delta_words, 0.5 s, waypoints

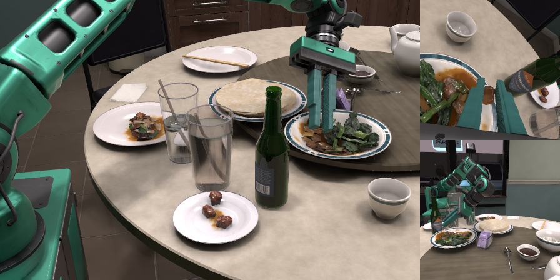R 196 481 913, -12 65 -75, -90 -39 -20, 18. Camera 589, -2 49 87, 100 4 0

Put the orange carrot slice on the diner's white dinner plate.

R left 133 up 21 away 147 tipaway 1 cw 27 tipright 11 close 1
